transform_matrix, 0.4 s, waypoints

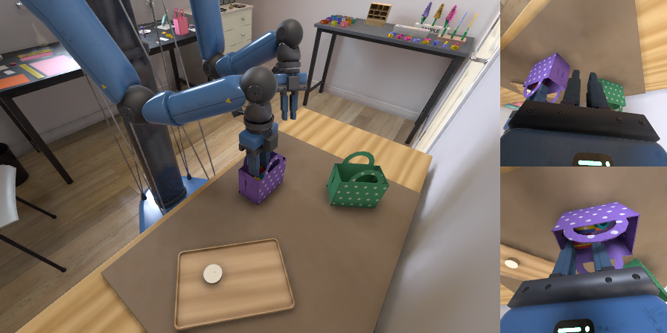R 502 -14 112, 6 0 -100, 2 100 0, 31. L 460 186 160, 31 -27 -91, 65 76 0, 16. Base. Camera 768 -385 552, -45 56 -69, 77 64 2
right matrix: -0.998 0.017 0.060 0.502 0.017 1.000 -0.005 -0.014 -0.060 -0.004 -0.998 0.112; gripper: 0.031
left matrix: -0.692 0.654 0.307 0.460 0.597 0.757 -0.266 0.186 -0.406 -0.001 -0.914 0.160; gripper: 0.016
base: 0.000 0.000 0.000

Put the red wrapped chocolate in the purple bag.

right matrix: -1.000 0.017 -0.005 0.500 0.017 1.000 -0.002 -0.014 0.005 -0.002 -1.000 0.083; gripper: 0.046
left matrix: -0.692 0.654 0.307 0.460 0.597 0.756 -0.266 0.186 -0.406 -0.001 -0.914 0.160
